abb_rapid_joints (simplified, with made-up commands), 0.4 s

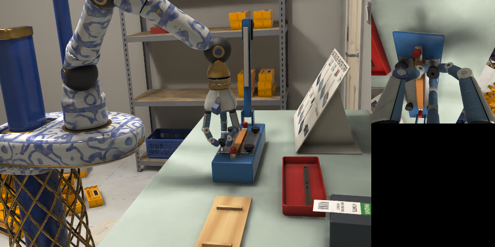R joints 42 40 43 102 -33 52 -139, 521 -84 970, 0 1 -100, -90 43 0, 20, tips 0 -18 147, 16 9 146, -15 9 146. Torso joints 595. Base. Camera 764 -1236 1367, -28 92 -28, 96 27 -7
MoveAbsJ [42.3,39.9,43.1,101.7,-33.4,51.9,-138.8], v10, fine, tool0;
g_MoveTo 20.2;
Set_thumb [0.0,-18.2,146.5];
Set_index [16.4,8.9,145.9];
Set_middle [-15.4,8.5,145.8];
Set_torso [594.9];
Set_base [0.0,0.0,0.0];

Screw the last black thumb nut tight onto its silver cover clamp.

MoveAbsJ [42.5,39.8,43.1,101.9,-33.4,51.7,-138.9], v10, fine, tool0;
g_MoveTo 4.9;
Set_thumb [0.0,-3.6,139.6];
Set_index [3.3,-1.0,138.8];
Set_middle [-1.7,-0.7,138.4];
Set_base [0.0,0.2,0.0];
